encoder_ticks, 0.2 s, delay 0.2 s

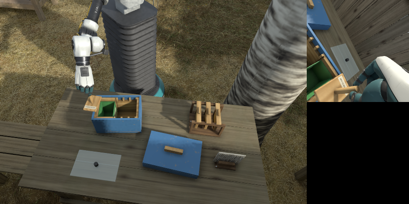R joints 41 47 80 25 -87 4, 515 -610 260, -8 -19 -98, 93 -37 0, 3, tips 15 32 124, 16 56 126, 7 45 63, -10 42 56, -22 41 51. Torso joints 363. Base. Camera 1196 -783 1037, -46 39 -80, 63 77 1
2512,2587,2958,2331,1058,2094,3,15,32,124,16,56,126,7,45,63,-10,42,56,-22,41,51,363,0,0,2048

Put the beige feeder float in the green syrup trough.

2521,2527,2967,2352,1073,1992,0,16,44,121,18,44,122,7,45,63,-10,42,56,-21,41,51,363,0,0,2048
